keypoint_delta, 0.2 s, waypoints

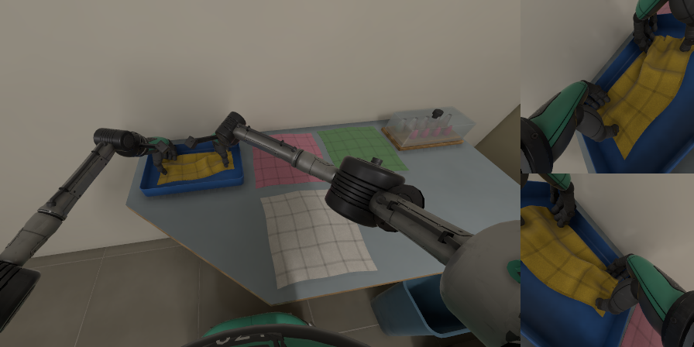R -125 518 513, 1 100 0, -42 0 91, 51, tips 15 15 125, 21 80 125, 4 81 125, -13 81 122, -28 82 110. L -303 518 481, 1 100 1, -16 1 -99, 50, tips 15 -15 124, 21 -80 126, 4 -80 125, -13 -80 122, -28 -82 110. Base. Head -9 46. Camera 538, 1 76 65, 100 -1 0

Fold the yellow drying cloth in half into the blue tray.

R502502497504501490496501510t501491499i500505500m500504500r500505499l500505500 L500502499498500490502500511t500508500i500496500m500494500r500495500l500495500 B500500500 E499500
